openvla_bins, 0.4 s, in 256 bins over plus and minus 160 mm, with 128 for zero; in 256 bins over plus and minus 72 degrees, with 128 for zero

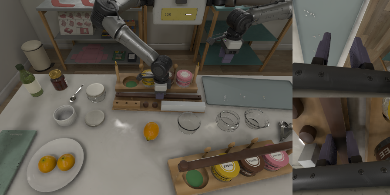R 66 -14 846, 0 68 74, 5 -74 67, 21. L 372 -190 807, 1 68 74, 2 -74 68, 38. Base. Camera 646, -1 -68 -74

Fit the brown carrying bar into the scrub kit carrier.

128 115 118 128 128 128 0 128 128 128 128 128 128 104 128 128 128
